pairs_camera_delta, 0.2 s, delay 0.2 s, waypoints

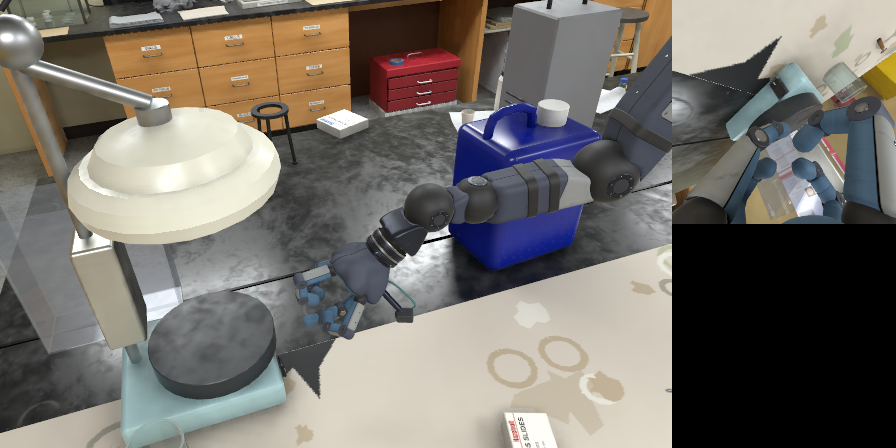R -41 147 785, -70 68 22, -64 -45 -63, 8, tips 0 -1 146, 23 0 109, 0 23 108, -23 0 108. Base. Camera 1591, -4 -82 -57

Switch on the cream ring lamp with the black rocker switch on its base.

position x=-5 y=+7 z=-7 rotation rx=-3.4 ry=+0.7 rz=+1.9 grip=+1 thumb thumb_x=+0 thumb_y=+0 thumb_z=+0 index index_x=+0 index_y=+0 index_z=+1 middle middle_x=+0 middle_y=+0 middle_z=+1 ring ring_x=+0 ring_y=+0 ring_z=+0 | base forward=+0 left=+0 turn_left=+0.0
